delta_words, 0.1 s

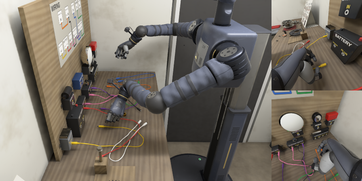R -96 547 1321, -25 84 -48, -71 17 68, 10, tips 18 29 107, 18 65 108, 6 43 75, -10 40 66, -21 39 60. L -149 732 933, -52 86 3, 6 0 100, 10, tips 17 -29 106, 18 -65 108, 7 -43 74, -10 -40 66, -21 -39 60. Base. Camera 781, 1 51 86, 100 -1 0

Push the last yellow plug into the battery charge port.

R right 0 open 1t500500500i500500500m500500499r500500500l500500500 L left 3 down 2 near 2 open 1t500500500i499499500m500500500l500500500 B500500500
